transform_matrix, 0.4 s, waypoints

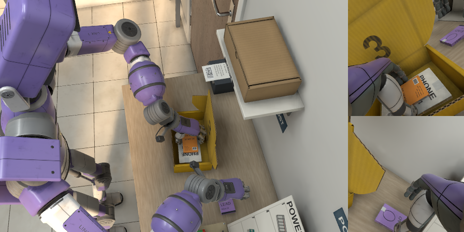R 540 -226 85, 2 5 -100, 100 1 2, 64, tips 15 8 125, 21 86 126, 4 86 125, -13 87 122. L 459 1 33, 2 -5 -100, -99 11 -2, 61, tips 15 -9 124, 21 -85 125, 4 -85 125, -13 -86 122. Base. Camera 323 -522 1214, 7 47 -88, 98 -18 -2
right matrix: -0.014 1.000 0.023 0.540 0.999 0.013 0.052 -0.226 0.052 0.024 -0.998 0.085; gripper: 0.064; thumb: 0.015 0.008 0.125; index: 0.021 0.086 0.126; middle: 0.004 0.086 0.125; ring: -0.013 0.087 0.122
left matrix: -0.109 -0.994 0.016 0.459 -0.993 0.108 -0.054 0.001 0.052 -0.022 -0.998 0.033; gripper: 0.061; thumb: 0.015 -0.009 0.124; index: 0.021 -0.085 0.125; middle: 0.004 -0.085 0.125; ring: -0.013 -0.086 0.122
base: 0.000 0.000 0.000

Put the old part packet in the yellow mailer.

right matrix: -0.014 1.000 0.024 0.540 0.999 0.013 0.052 -0.226 0.051 0.024 -0.998 0.080; thumb: 0.015 0.007 0.125; index: 0.021 0.085 0.126; middle: 0.004 0.087 0.125
left matrix: -0.109 -0.994 0.017 0.459 -0.993 0.108 -0.054 0.001 0.052 -0.023 -0.998 0.039; gripper: 0.066; thumb: 0.015 -0.005 0.124; index: 0.021 -0.086 0.125; middle: 0.004 -0.086 0.125; ring: -0.013 -0.087 0.122
